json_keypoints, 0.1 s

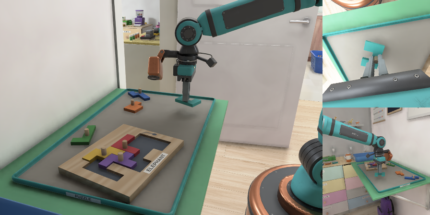R 574 -10 73, 0 -1 -100, 15 99 -1, 12. Camera 579 888 416, 8 -91 -40, -100 -9 0
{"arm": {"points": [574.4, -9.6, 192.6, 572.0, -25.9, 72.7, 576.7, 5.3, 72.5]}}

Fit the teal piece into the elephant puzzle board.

{"arm": {"points": [594.5, 24.2, 193.3, 591.8, 15.1, 73.3, 598.7, 33.9, 73.4]}}
